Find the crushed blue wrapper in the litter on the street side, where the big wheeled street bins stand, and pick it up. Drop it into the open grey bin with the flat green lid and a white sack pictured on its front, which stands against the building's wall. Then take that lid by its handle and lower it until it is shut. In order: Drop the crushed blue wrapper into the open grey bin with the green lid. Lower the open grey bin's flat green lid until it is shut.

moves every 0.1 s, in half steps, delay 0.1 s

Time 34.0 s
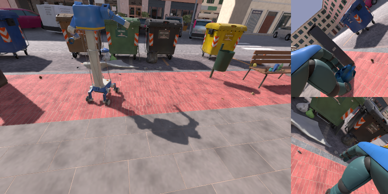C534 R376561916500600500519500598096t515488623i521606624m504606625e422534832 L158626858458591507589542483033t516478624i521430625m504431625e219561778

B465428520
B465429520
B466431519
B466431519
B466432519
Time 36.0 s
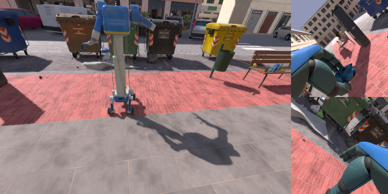C534 R460561862500600500496500600096t515488623i521606624m504606625e525534790 L261625757457590498590543504033t515478624i521430625m504431625e339561691

B488477506
B491481505
B493485504
B495489503
B496493502
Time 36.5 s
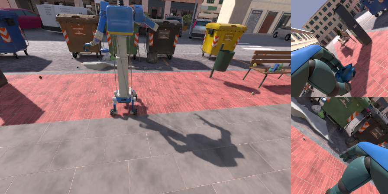C534 R469561858499600500494500600096t515488623i521606624m504606625e536534787 L272625749457590497590543506033t515478624i521430625m504431625e353561684

hold
B498498501
B496497502
B491494503
B487492504
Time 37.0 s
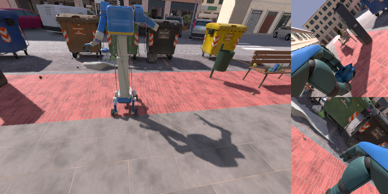C534 R469561857500600500493500600096t515488623i521606624m504606625e538534785 L273626746458591496590542506033t515478624i521430625m504431625e355561681

B483489506
B479486507
B474483508
B471481509
B468479511
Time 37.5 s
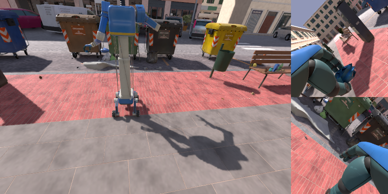C534 R473561848500600500491500600096t515488623i521606624m504606625e543534779 L280626733458591496590542508033t515478624i521430625m504431625e362561672

B465477512
B461474513
B458472514
B455470515
B452468516
